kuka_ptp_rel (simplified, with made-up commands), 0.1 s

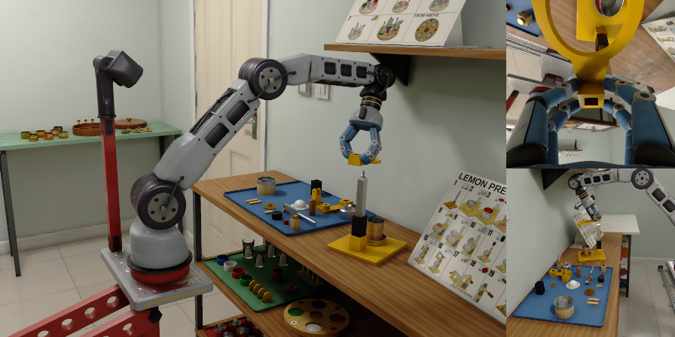R joints 7 38 59 -15 108 55, 861 -132 1109, -44 -20 -88, 45 -90 -2, 29, tips 19 -22 146, 18 24 146, -18 24 146, -18 -22 146. Torso joints 346. Base. Camera -102 -1180 1449, 49 83 -26, 86 -50 1

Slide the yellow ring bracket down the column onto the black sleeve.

PTP_REL {A1 1.54, A2 -0.37, A3 0.36, A4 1.66, A5 -1.24, A6 1.46}
GRIP(14.6)
